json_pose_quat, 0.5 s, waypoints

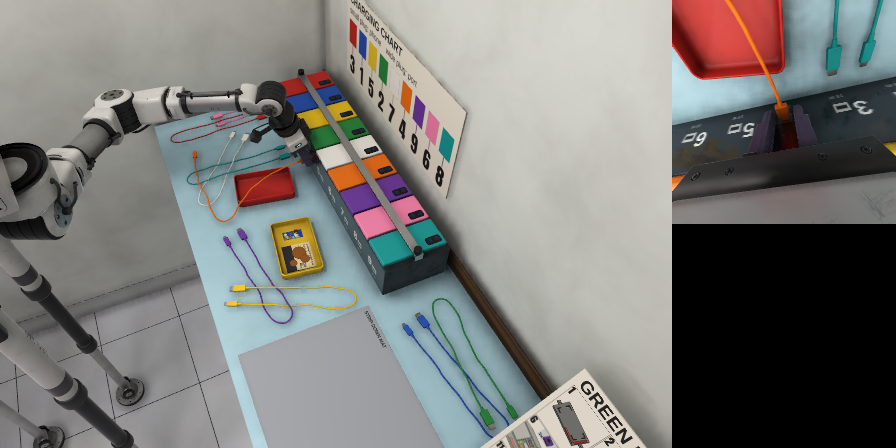R 847 71 851, 32 -6 -94, 18 98 0, 27. Base. Camera 372 -816 1799, 34 53 -78, 84 -55 -1
{"arm": {"position": [0.847, 0.071, 0.851], "rotation": [0.166, 0.088, 0.982, -0.017], "gripper": 0.027}, "base": [0.000, 0.000, 0.000]}

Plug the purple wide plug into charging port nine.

{"arm": {"position": [0.786, 0.049, 0.870], "rotation": [0.163, -0.089, 0.982, 0.014]}}
